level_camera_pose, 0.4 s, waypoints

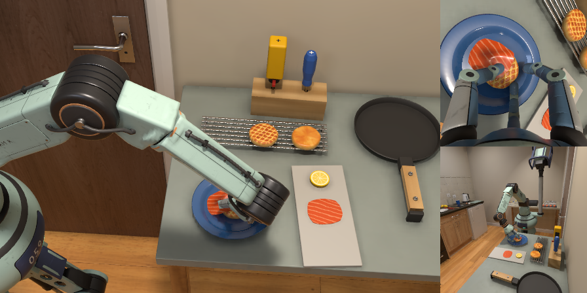R 58 1001 695, -8 82 57, 97 -6 23, 38, tips 0 -27 147, 23 13 147, -22 14 147. Base. Camera 1039, 0 76 65, 100 0 0
R514750424492582557597494523038t500500500i500500500m500500500 B500500500

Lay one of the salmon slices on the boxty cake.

R515751423488580558597499523024t500508500i494497500m505496500
